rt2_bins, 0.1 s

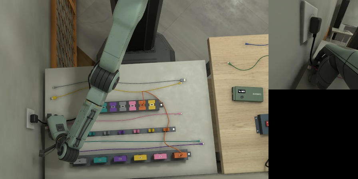R 494 -446 852, -2 -45 -89, -100 -7 6, 1, tips 22 41 129, 25 69 131, 8 52 78, -13 50 71. Base. Camera 617 -52 2269, -20 1 -98, 5 100 0

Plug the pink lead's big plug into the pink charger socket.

0 129 128 129 128 128 128 255 128 128 128 128 128 128 128 129 127 128 129 127 128 128 128
